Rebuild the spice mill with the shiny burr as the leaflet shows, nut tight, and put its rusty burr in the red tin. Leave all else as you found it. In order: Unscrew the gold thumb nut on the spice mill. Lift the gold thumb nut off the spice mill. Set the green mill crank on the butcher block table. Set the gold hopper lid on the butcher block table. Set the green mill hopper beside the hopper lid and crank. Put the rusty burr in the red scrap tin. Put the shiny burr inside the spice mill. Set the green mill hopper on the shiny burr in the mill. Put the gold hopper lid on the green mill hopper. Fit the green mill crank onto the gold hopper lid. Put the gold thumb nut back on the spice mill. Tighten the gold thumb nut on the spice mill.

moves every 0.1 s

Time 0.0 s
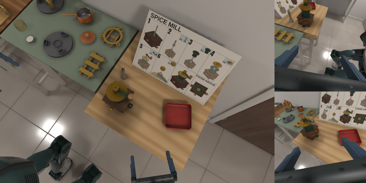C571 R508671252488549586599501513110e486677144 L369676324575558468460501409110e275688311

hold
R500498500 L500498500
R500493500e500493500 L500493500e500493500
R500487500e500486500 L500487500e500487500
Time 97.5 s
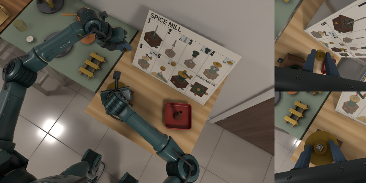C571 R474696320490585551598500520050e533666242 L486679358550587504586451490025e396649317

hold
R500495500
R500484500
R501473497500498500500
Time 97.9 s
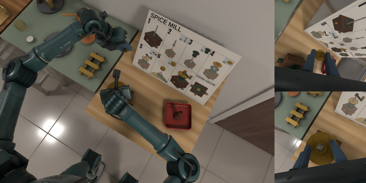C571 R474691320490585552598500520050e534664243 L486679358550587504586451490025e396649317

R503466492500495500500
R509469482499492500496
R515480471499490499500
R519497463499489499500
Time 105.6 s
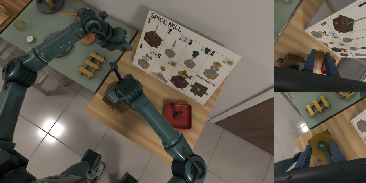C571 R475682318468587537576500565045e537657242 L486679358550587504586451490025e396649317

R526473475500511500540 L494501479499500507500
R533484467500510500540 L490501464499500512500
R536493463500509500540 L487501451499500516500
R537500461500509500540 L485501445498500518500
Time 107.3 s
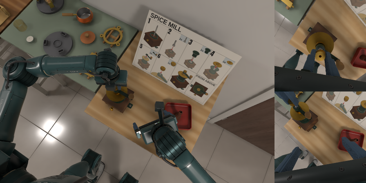C571 R509674284481587546592500538110e563656206 L474685317501600500600499492025e400645317

L500506501
L500506501
L500504500
hold
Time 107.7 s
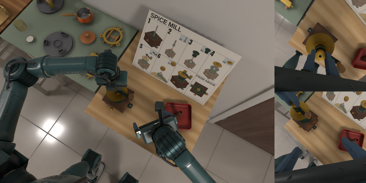C571 R509674284481587546592500538110e563656206 L474687318501600500600499492025e400646317

hold
L500503500
L500506500499504500500
L500505500500521501500
L501503500500539500500
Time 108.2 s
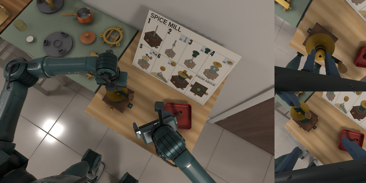C571 R509674284481587546592500538110e563656206 L474688318500600500598500480025e400646317

L501503500500549500500
L501503500500551500500
L501503500500551500500
L501503500500551500500
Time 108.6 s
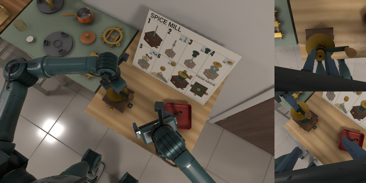C571 R509674284481587546592500538110e563656206 L474688318500600500560500420025e400646317

L501503500500551500500
L501503500501551500500
L501503500501551500500
L501503500500551500500
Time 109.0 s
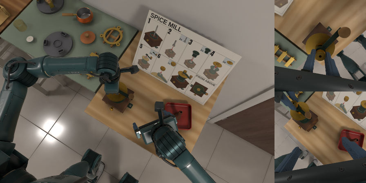C571 R509674284481587546592500538110e563656206 L474688318500600500491500400025e400645317

L501503500500551500500
L501503500500551500500
L501503500500551500500
L501503500500552500500
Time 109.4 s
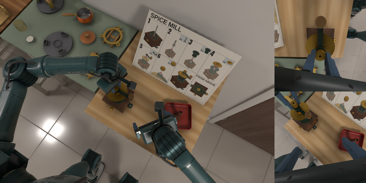C571 R509674284481587546592500538110e563656206 L474688318500600499433499426025e400645317

L501502500500552499500
L501502500500551499500
L501502500501551500500
L501502500501551500500
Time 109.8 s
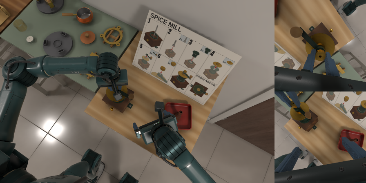C571 R509674284481587546592500538110e563656206 L474688318500600499400500491025e400645317

L501502500500551499500
L501502500500551500500
L501501500500551500500
L501501500500551500500
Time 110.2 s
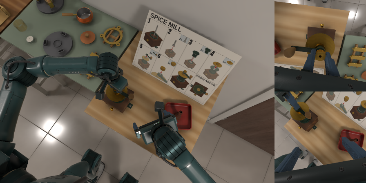C571 R509674284481587546592500538110e563656206 L474689318500600500426500568025e399644317

L501501500500551500500
L501501500500548499500
L501501500500531499500
hold
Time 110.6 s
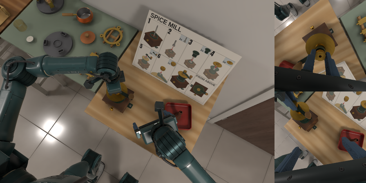C571 R509674284481587546592500538110e563656206 L474689318500600499478501597025e399644317

L501501500500502500500
hold
L501501500500500500510
hold
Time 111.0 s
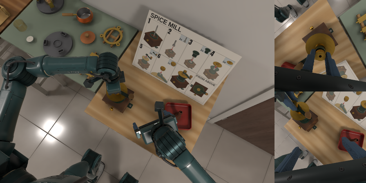C571 R509674284481587546592500538110e563656206 L474689318500600499482501598026e399644317

hold
hold
L500500500500496500500
L500500500500477500500
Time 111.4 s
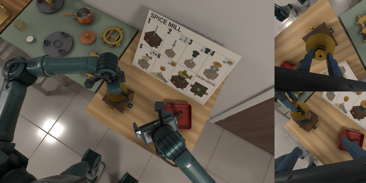C571 R509674284481587546592500538110e563656206 L474689318500600499480501598035e400644317

L500500500500456500500
L500500500500446500500e500498500
L500500500500444500500
L500500500500444500500
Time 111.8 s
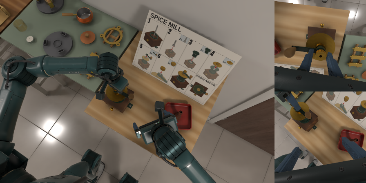C571 R509674284481587546592500538110e563656206 L474689318500600500415500552035e400644317

L500501500500443500500
L500500500500443500500
L500500500499444500500
L500500500499444499500
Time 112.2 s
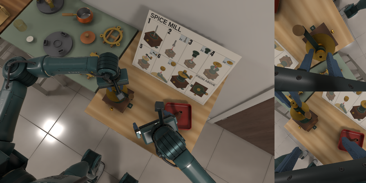C571 R509674284481587546592500538110e563656206 L474689318500600499404500473035e400645317

L500500500500443500500
L500500500500443500500
L500500500500444500500
L500500500500444500500
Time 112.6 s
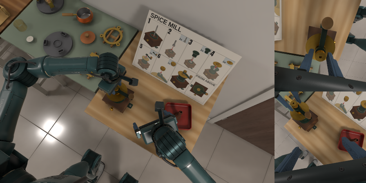C571 R509674284481587546592500538110e563656206 L474689318500600500455500411035e400645317

L500500500500444500500e499499500
L500500500500443500500
L500500500500443500500
L500501500499444500500
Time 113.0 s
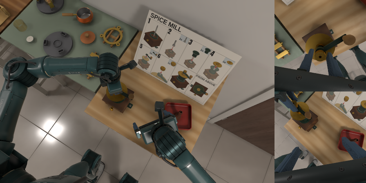C571 R509674284481587546592500538110e563656206 L474689318500600500536500407035e400645317

L500500500499444500500
L500500500500444500500
L500500500500443500500
L500501499500443500500
